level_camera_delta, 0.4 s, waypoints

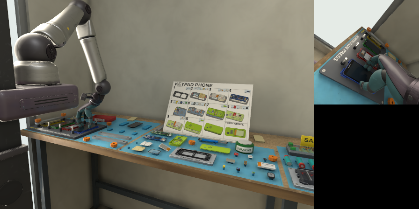R -375 295 1026, 0 100 0, -90 0 43, 42, tips 15 18 124, 24 75 125, 6 75 125, -10 40 66, -22 39 60. Base. Camera 1130, 0 17 99, 100 -2 0

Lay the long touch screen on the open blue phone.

R500498500500500500501t500500500i500500500m500501501r500500500l500500500 B500500500
